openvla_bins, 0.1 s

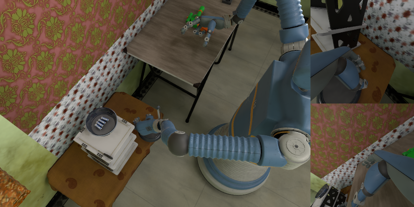R 261 -445 1512, -64 77 -2, -72 -60 35, 154, tips 26 -18 196, 41 167 199, 11 168 200, -18 65 107. L -89 112 1685, -9 -26 96, 88 -47 -4, 45, tips 27 -40 198, 41 -110 200, 11 -111 199, -18 -64 107. Camera 1587, 1 -49 -87

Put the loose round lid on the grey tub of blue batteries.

128 128 128 128 128 128 255 128 128 128 128 128 128 128 128 128 128 128 128 132 130 124 122 121 135 74 128 128 128 128 128 128 128 129 128 128 128 128
